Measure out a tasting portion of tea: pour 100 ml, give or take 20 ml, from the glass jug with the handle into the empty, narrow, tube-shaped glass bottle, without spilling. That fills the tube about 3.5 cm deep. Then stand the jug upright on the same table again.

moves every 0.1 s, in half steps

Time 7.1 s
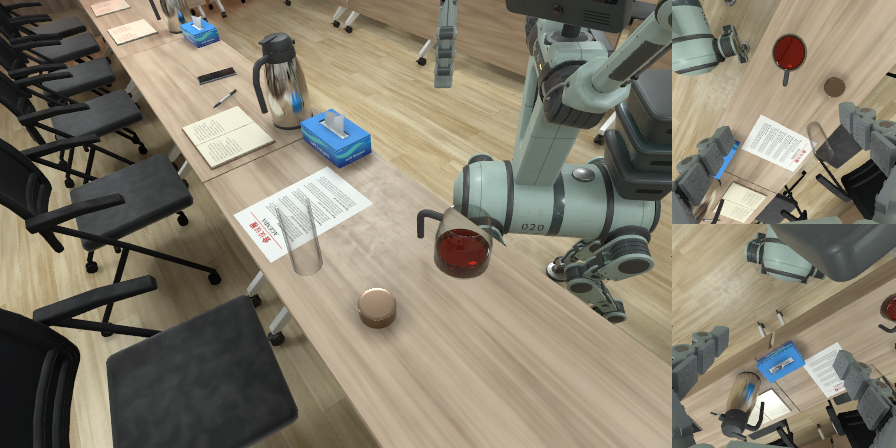C545 R560558503500600500477500403116e610538559 L532573398500600500477500403116e606551384

hold
L505500491502494501500
L513502477503484502500
L521502463506474505500
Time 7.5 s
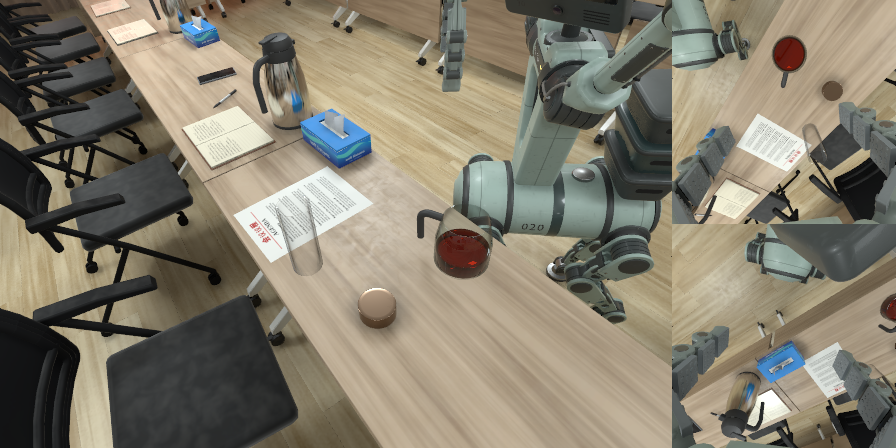C545 R560558503500600500477500403116e610538559 L534573395499600502485501401116e608552383

L527504455509466505500
L531510448511462506500
L537514440513456506500
L542518434516452505500e555534475
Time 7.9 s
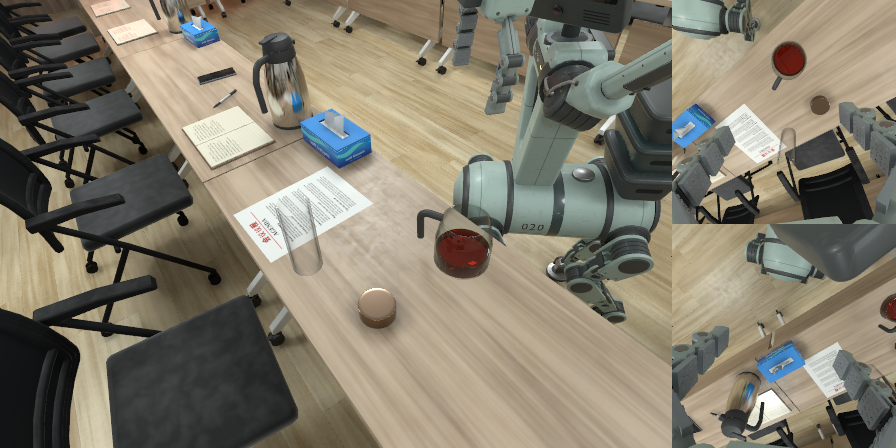C545 R560558503500600500477500403116e610538559 L542575382492599511517512402116e618558376

L545524433519450505500e559536477
L544532438522448502500
L543538439523450500500
L540544443524452499500
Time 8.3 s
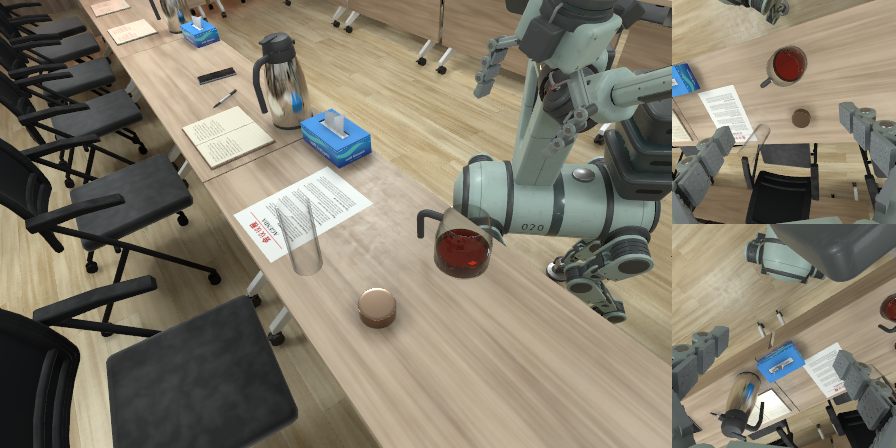C545 R560558503500600500477500403116e610538559 L551583368483596523552529420116e631568371

L539550447527452498500
L537556453528454497500e552540492
L535560456529454495500e547556486
L531564461532456492500e536564480
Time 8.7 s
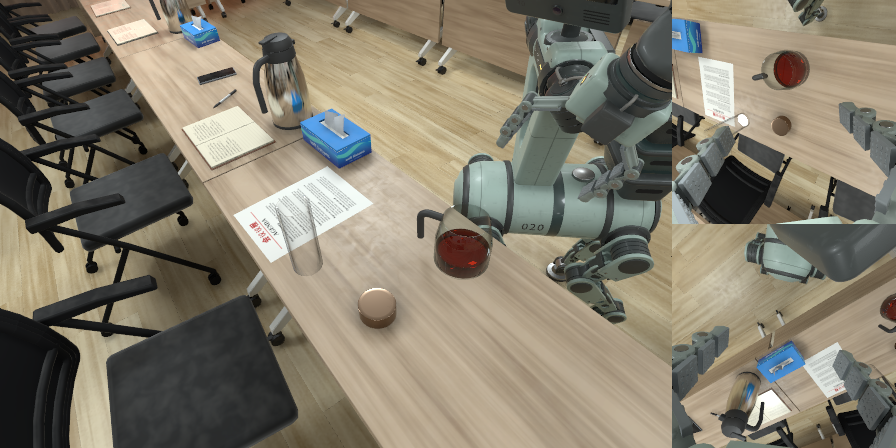C545 R560558503500600499477500403116e610538559 L559596358474589538577543453116e642580367

L526572467535458492500
L520576475536460490500
L516578482537464488500e527566488
L510582490540466485500e520566488
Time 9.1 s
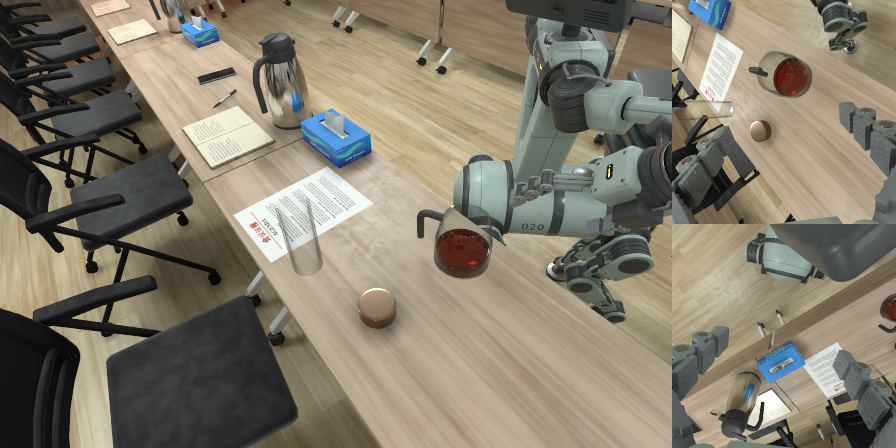C545 R560558503500600500477500403116e610537560 L564614353466577554589545491116e650594364

L502586497541468484500e518554494
L497586508542470482500e513560493
L490584515543472481500e508554493
L484580520542478479500e501538496
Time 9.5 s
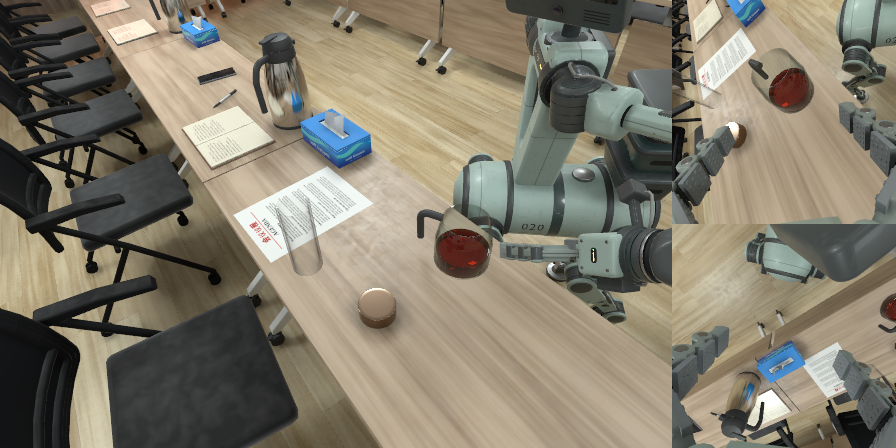C545 R560558503500600500477500403116e610538560 L562633355462561570592528526116e653607363

L480572525539482480500e498548493
L479562530535486482500e492550491
Re500498500 L478552531530490485500e491530493
L481540528524492486500e494526495
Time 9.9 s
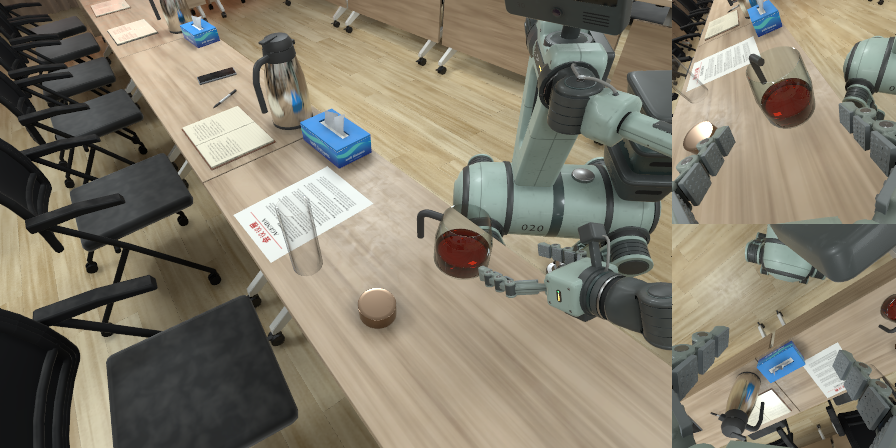C545 R560558503500600500477500403116e610538559 L557646362462546580592507539116e651617361

L484530523517494488500e491532495
L492522514511498493500e492532497
Re500502500 L496508505
hold
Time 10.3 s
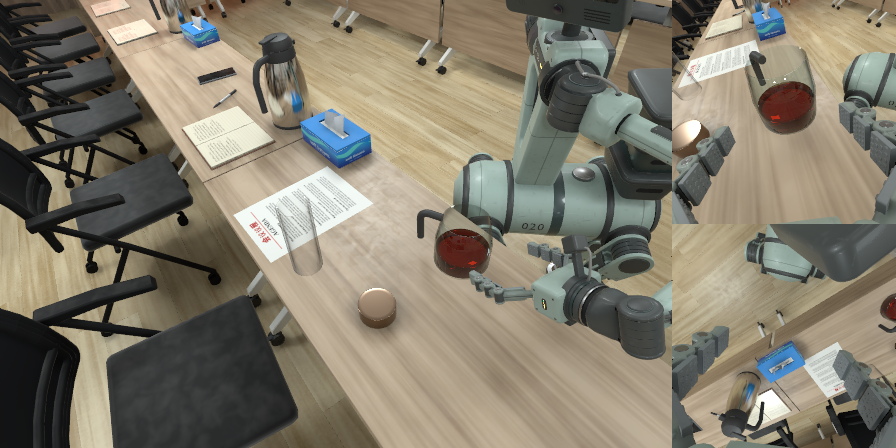C545 R560558503500600500477500403116e610537560 L556650364462542583591500541116e650622360

L500498500
L500498500500500500500
hold
L498502503
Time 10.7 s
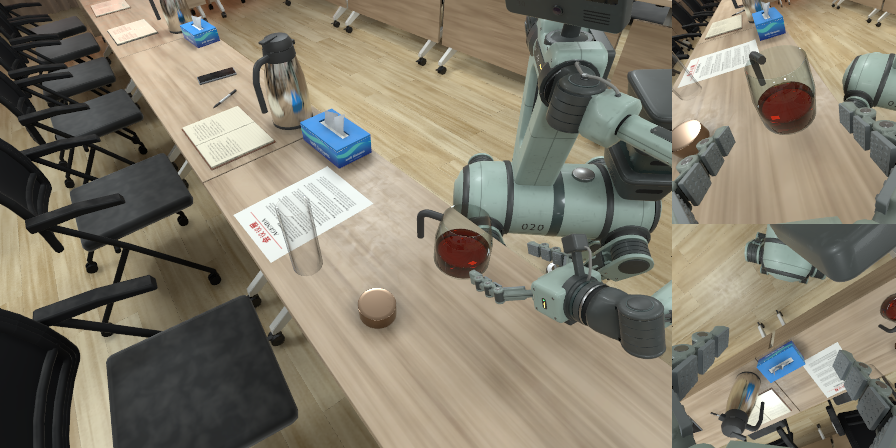C545 R560558503500600500477500403116e610538559 L556650364462542583591500541116e650623360

L492510517
L485520532
L481526541
L478530547501498498500
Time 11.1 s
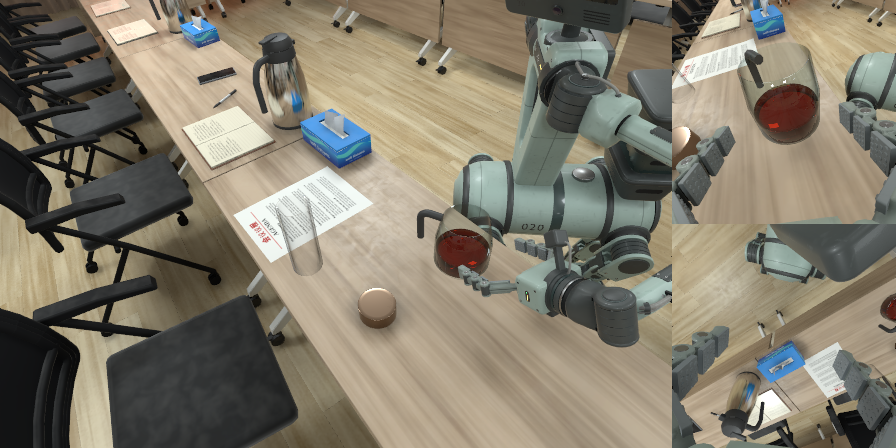C545 R560558503500600500477500403116e610538559 L552654372463542583591500541116e650623360

L476530553
L475528554
L477526548
L481524544
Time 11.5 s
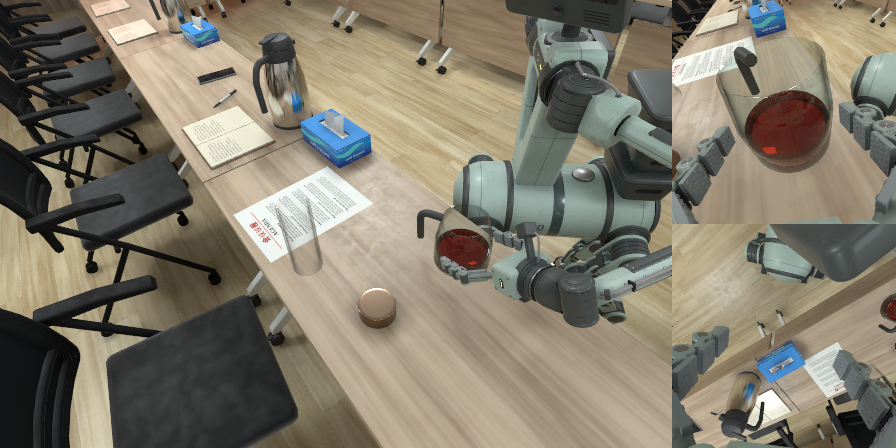C545 R560558503500600500477500403116e610538559 L547661383462542583591499542116e650625360

L484520536
L486516530
L489512524
L492508517
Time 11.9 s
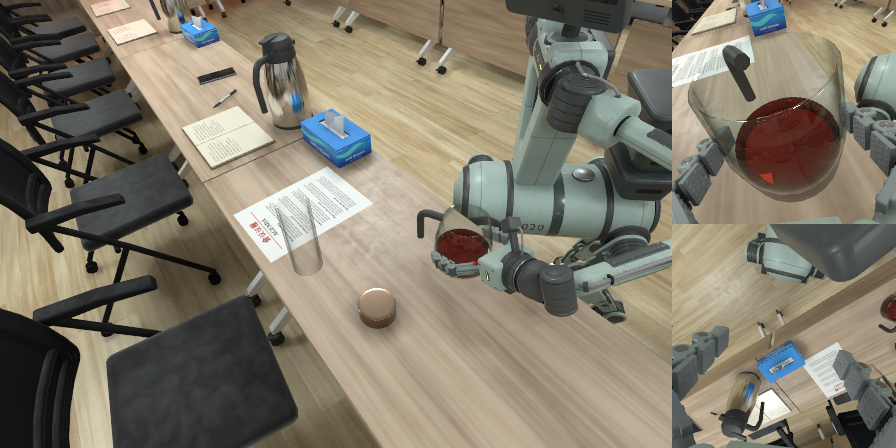C545 R560558503500600500477500403116e610538559 L544664390462542583591499542116e649625360

L497504508
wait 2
L500500500500500500460
L500500500500500500460
L500500500500500500460
hold
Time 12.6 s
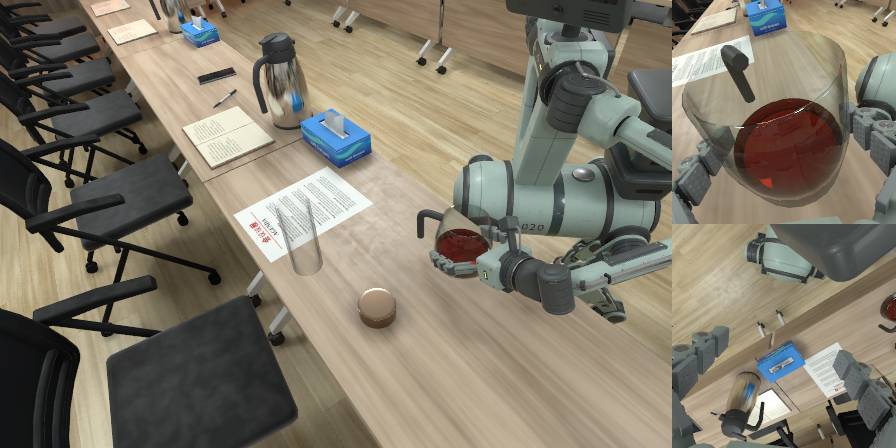C545 R560558503500600500477500403116e610538559 L544664390462542583591499542115e648625360

hold
L500500500500500500460
L500500500499500502490
L500500500499500502490
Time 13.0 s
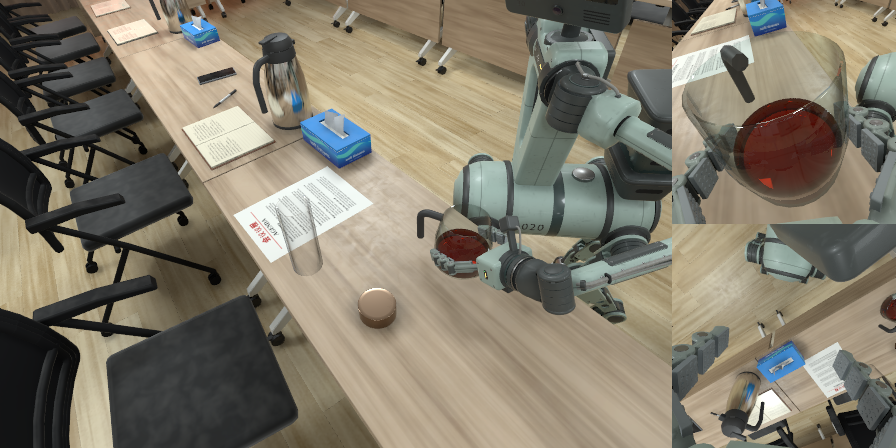C545 R560558503500600500477500403116e610538559 L544664390462542582591500542108e649625360

L500500500500500500490
hold
hold
hold
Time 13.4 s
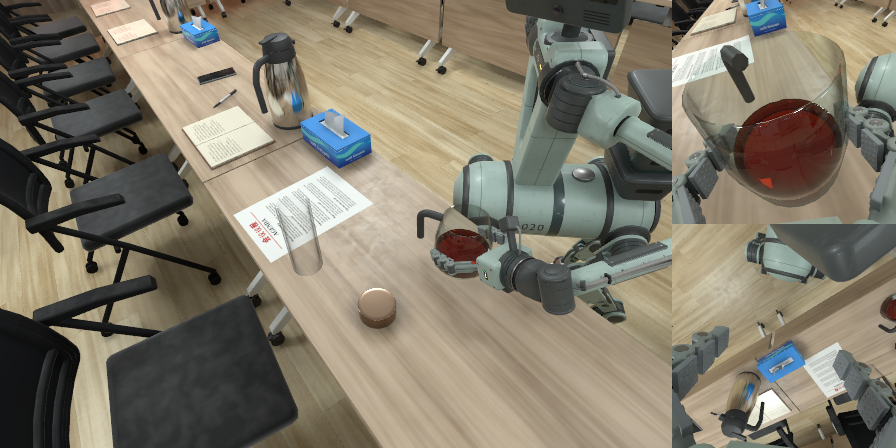C545 R560558503500600500477500403116e610538559 L544664390462542583591499542108e649625360

hold
L500484500
L500464500
L497446500
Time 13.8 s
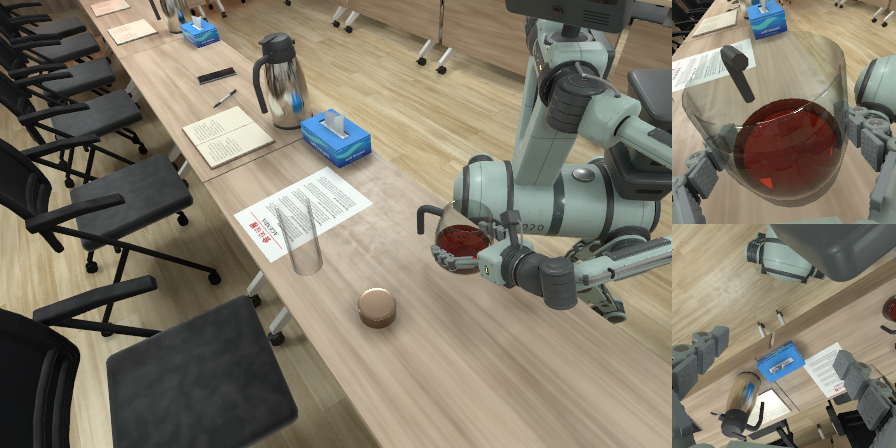C545 R560558503500600500477500403116e610538559 L544659390462542582591499542108e649624360

L494434501
L488424499500498500500e498498499
L484418498500494500500e494518498
L474412495502490501500e491514495
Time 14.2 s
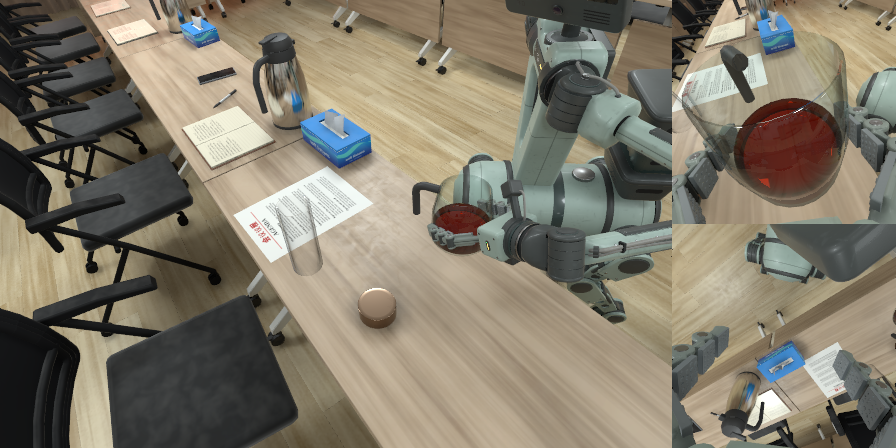C545 R560558503500600500477500403116e610537559 L541643390460543581589499545108e648624359

L464408494500486503500e479514491
L453412491499484502500e466510486
L443418488498484503500e458496482
L431428487492482504500
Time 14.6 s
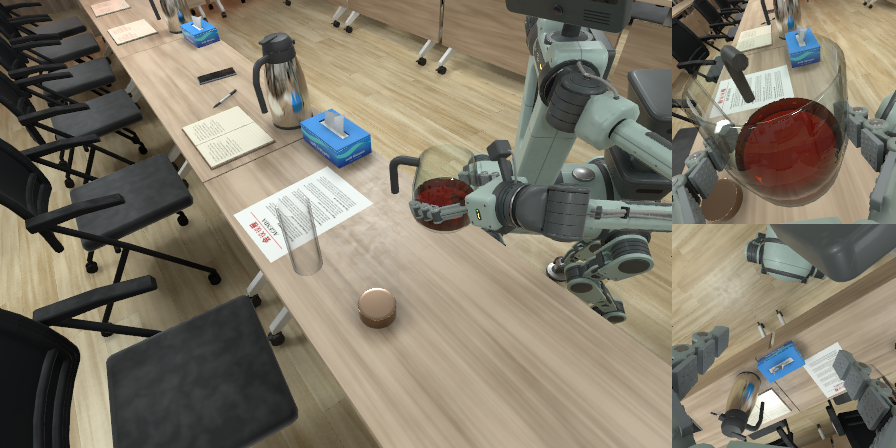C545 R560558503500600500477500403116e610537559 L529624388450545574583501555108e641624356

L424438486486482502500
L418448484482482504500
L412456479478482505500
L409466479475482506500
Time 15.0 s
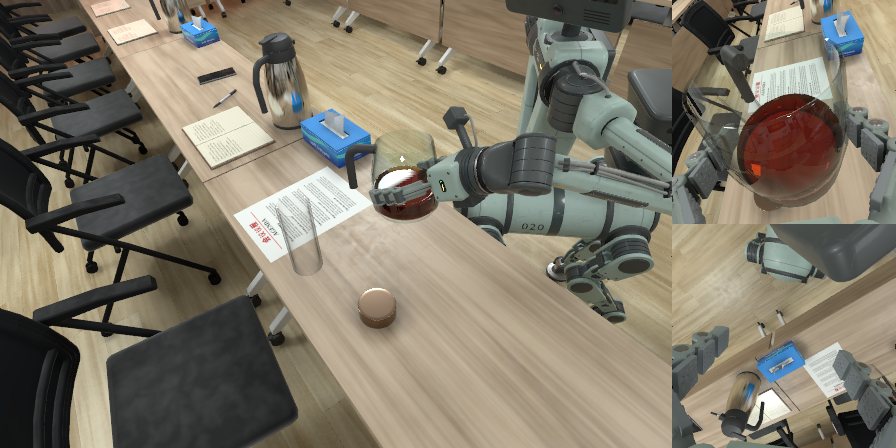C545 R560558503500600500477500403116e610537560 L510614384440554559575512565108e626616352

L406474480472482506500
L405480479471484508500
L403486477471484508500
L403492477470486509500
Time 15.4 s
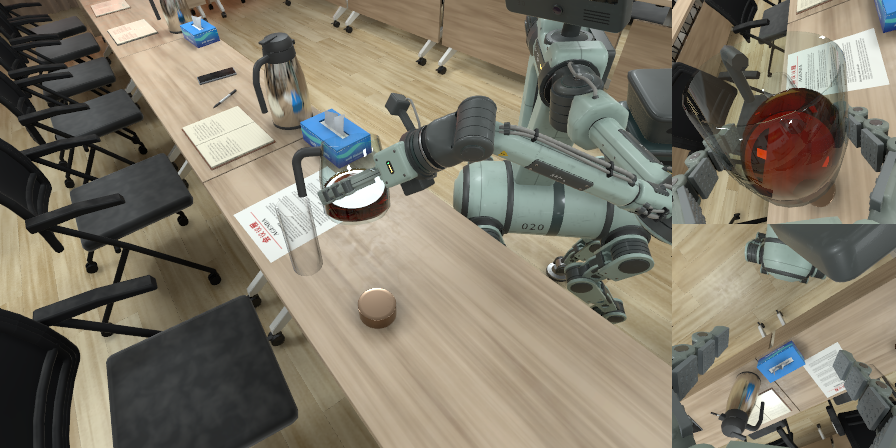C545 R560558503500600500477500403116e610537560 L489610379432563539567529569108e607613351

L405494479470486509500
L412496479471488511500
L419500480474490510500
L432502482477492507500
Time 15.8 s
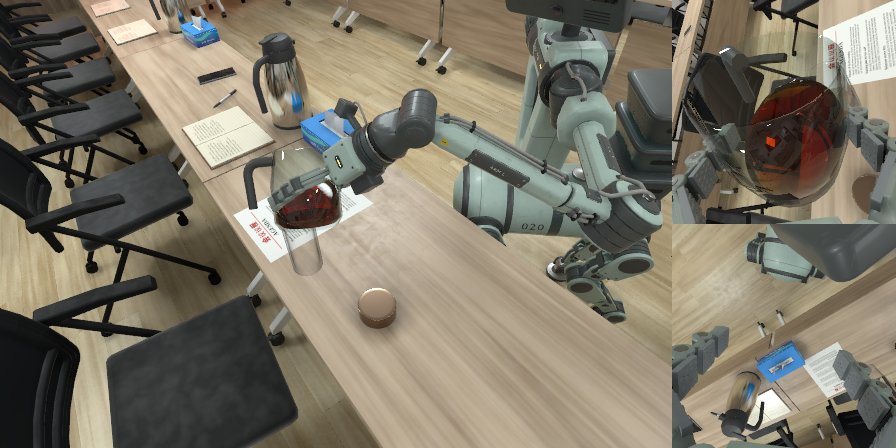C545 R560558503500600500477500403116e610537560 L469611375426564520559547566108e588616354

L443500485479492507500
L454498487482494506500
L467498490486496504500
L484498495492498504500
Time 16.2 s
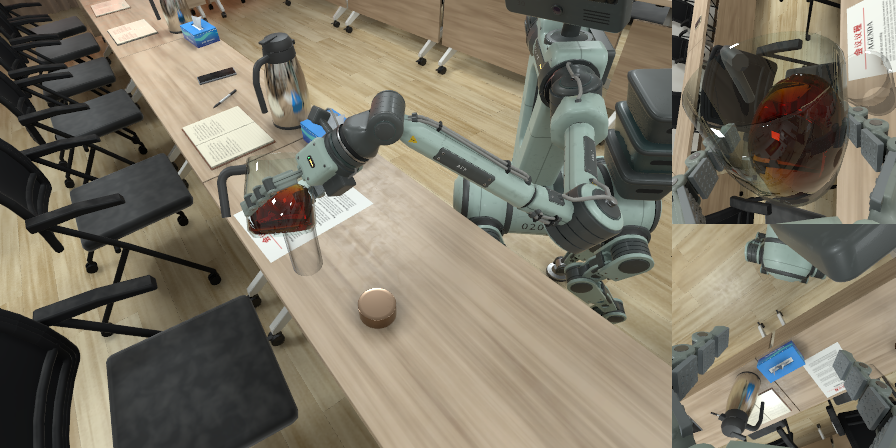C545 R560558503500600500477500403116e610537560 L460611373424564511555555563108e578619357

hold
hold
hold
hold
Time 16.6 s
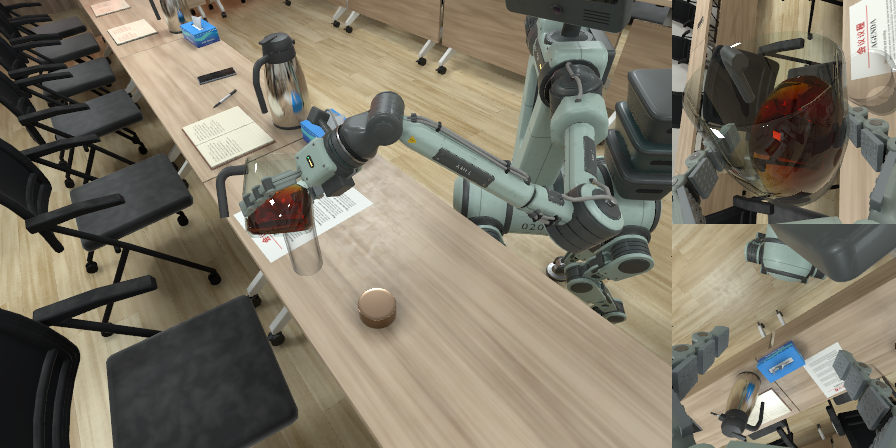C545 R560558503500600500477500403116e610537560 L460611373423563510554556562108e578619357

hold
hold
hold
hold
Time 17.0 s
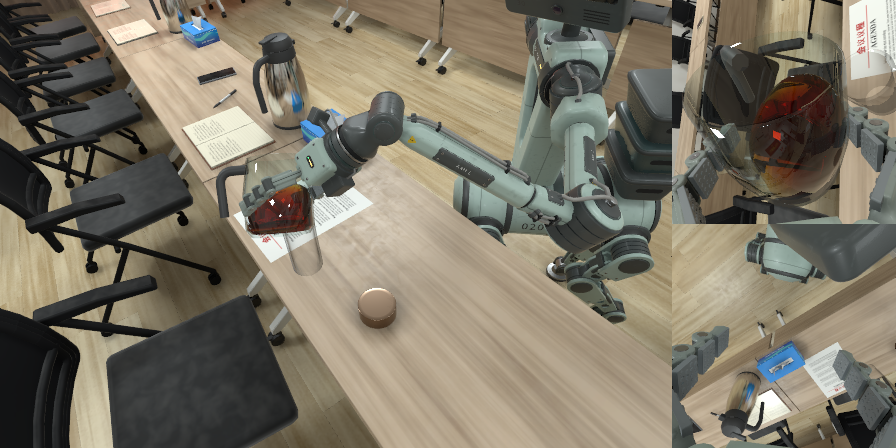C545 R560558503500600500477500403116e610537560 L460611373423563510554556562108e578619357

L502512497492500501500
L502526494482500501500
L501532493479500501500
L499532492477500500500
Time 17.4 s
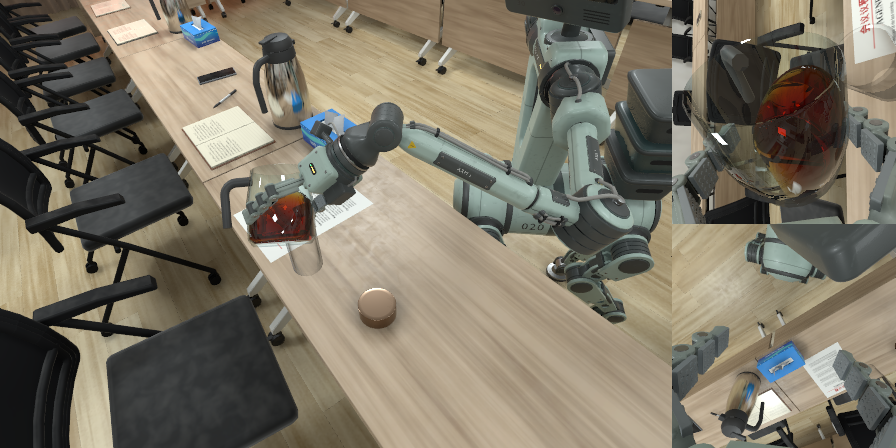C545 R560558503500600500477500403116e610537560 L460618371423563501554565554108e580619356

L501530493477500500500
L501526496474500500500
L502518497473500502500
L501508498474500500500
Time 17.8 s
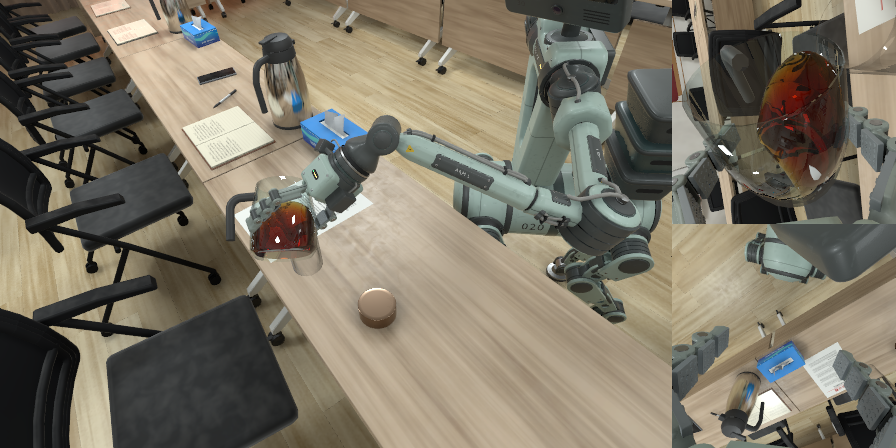C545 R560558503500600500477500403116e610537560 L459624370422562488553575540108e582618355

L501498498480500500500
L502492501484500500500
L502490501487500500500
L502492501489500501500
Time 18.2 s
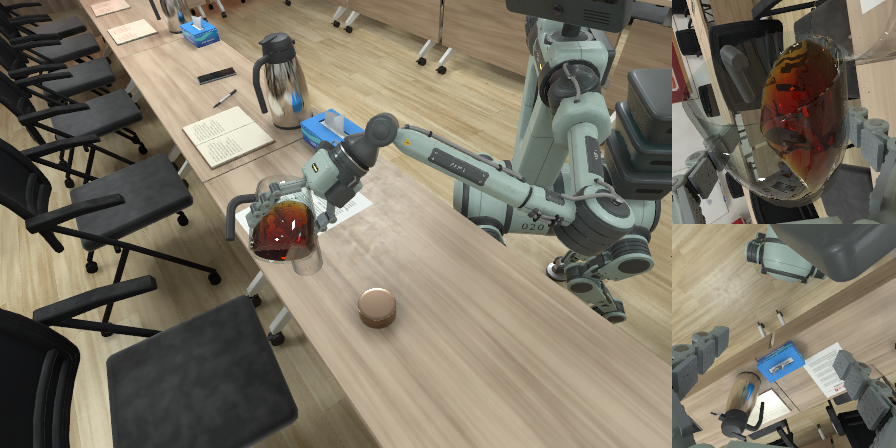C545 R560558503500600500477500403116e610537560 L459623370422560481553579530108e581619356

L502492501492500501500
L502494501493500499500
L500494503494500501500
L502494501496500502500
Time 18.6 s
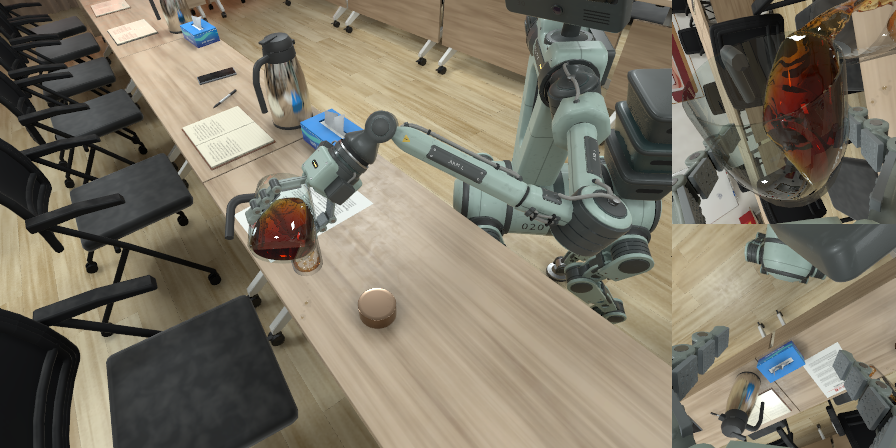C545 R560558503500600500477500403116e610537560 L459622370422559478553581526108e580619356

L502494501497500500500
L502494501497500500500
L502496501497500500500
L502496501497500500500
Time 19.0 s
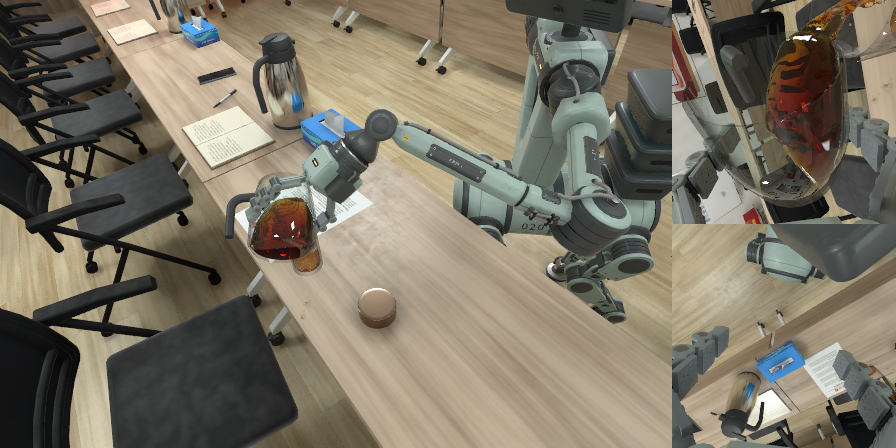C545 R560558503500600500477500403116e610537560 L459622370422558476553581524108e580619356

hold
L502496501497500500500
hold
L502496501
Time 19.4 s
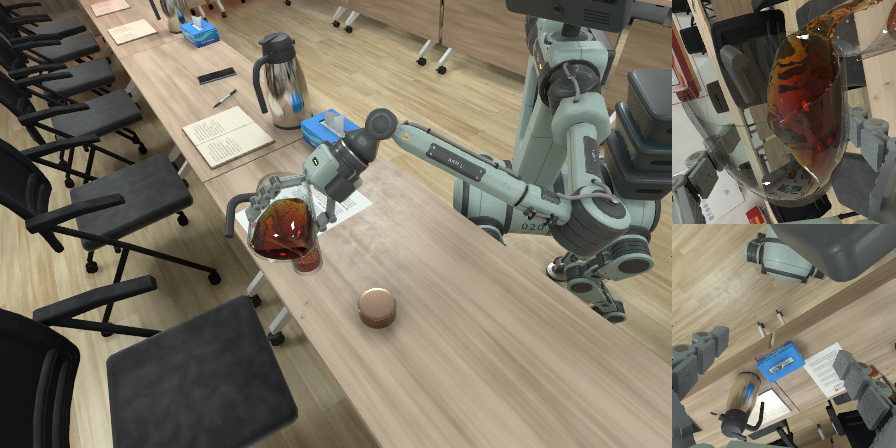C545 R560558503500600500477500403116e610537560 L459622370422557475553582523108e580620356

L502496501498500499500
L502494501497500500500
hold
hold
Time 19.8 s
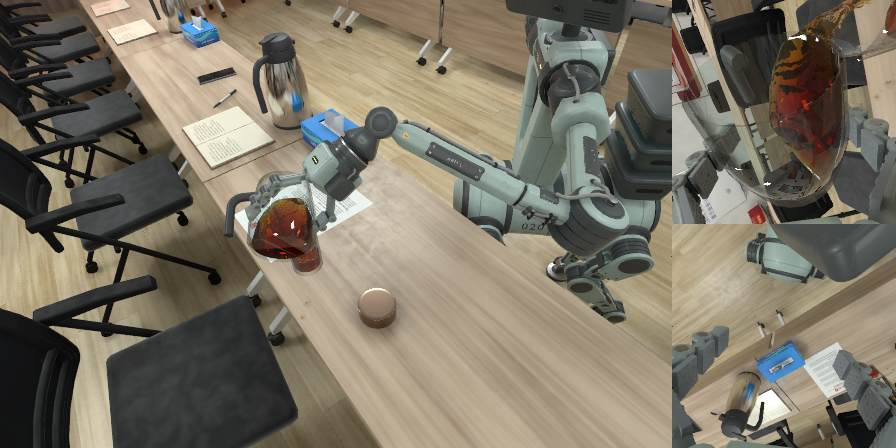C545 R560558503500600500477500403116e610537560 L459621371422557475553582522108e580620356

hold
hold
hold
hold
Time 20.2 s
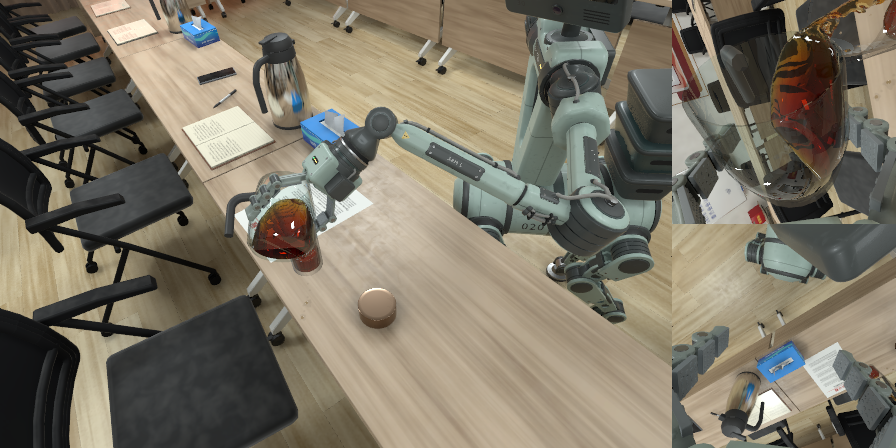C545 R560558503500600500477500403116e610537560 L459621371422557475553582522108e580620356

L501502498513500500500
L501508498527500498500
L501506498533500500500
L502500501533500500500
